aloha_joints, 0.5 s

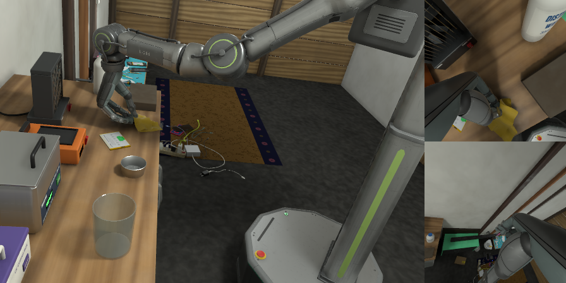R joints 132 14 22 15 -114 20, 674 -22 1725, 0 0 -100, 100 0 0, 114, tips 18 -13 147, 25 124 148, 5 125 149, -15 125 145, -33 123 122. L joints 37 31 50 31 -95 28, 644 466 825, -54 -41 -73, -59 -44 68, 0, tips 18 -47 148, 21 -62 150, 5 -58 149, -15 -57 145, -33 -60 130. Torso joints 841. Camera -11 1275 1365, 36 -79 -50, -85 -49 17
[0.645, 0.534, 0.868, 0.536, -1.654, 0.487, 0.00, 0.018, -0.047, 0.148, 0.021, -0.062, 0.150, 0.005, -0.058, 0.149, -0.015, -0.057, 0.145, -0.033, -0.060, 0.130, 2.305, 0.245, 0.388, 0.264, -1.997, 0.353, 1.00, 0.018, -0.013, 0.147, 0.025, 0.124, 0.148, 0.005, 0.125, 0.149, -0.015, 0.125, 0.145, -0.033, 0.123, 0.122, 0.841]

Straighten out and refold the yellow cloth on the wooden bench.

[0.643, 0.537, 0.880, 0.538, -1.664, 0.491, 0.17, 0.018, -0.037, 0.148, 0.025, -0.074, 0.149, 0.005, -0.074, 0.149, -0.015, -0.073, 0.145, -0.033, -0.075, 0.130, 2.306, 0.244, 0.386, 0.264, -1.995, 0.353, 1.00, 0.018, -0.013, 0.147, 0.025, 0.124, 0.148, 0.005, 0.125, 0.149, -0.015, 0.125, 0.145, -0.033, 0.123, 0.122, 0.841]
